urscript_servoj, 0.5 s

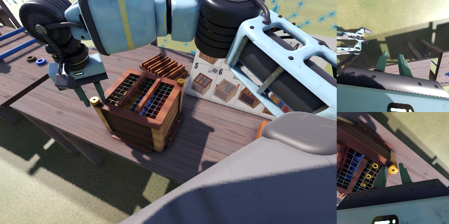R joints 129 7 -95 73 -78 88 -111, 550 8 164, 0 2 -100, 5 100 2, 33. L joints 150 62 -94 96 108 -111 -40, 469 384 315, 0 -1 -100, 97 22 0, 30. Torso joints 382. Base. Head -29 52. Camera 189 -36 478, 55 -30 -78, -48 -88 0
servoj([2.2560, 0.1262, -1.6642, 1.2809, -1.3644, 1.5359, -1.9439]) # right
rq_move(179) # right
servoj([2.6105, 1.0890, -1.6414, 1.6839, 1.8815, -1.9351, -0.6984]) # left
rq_move(185) # left
set_torso([0.382])
set_base([0.000, 0.000, 0.0000])
set_head([-0.5009, 0.8992])

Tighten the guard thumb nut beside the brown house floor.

servoj([2.2234, 0.1209, -1.6156, 1.2705, -1.4081, 1.5802, -2.7055]) # right
set_base([0.000, 0.000, 0.0001])
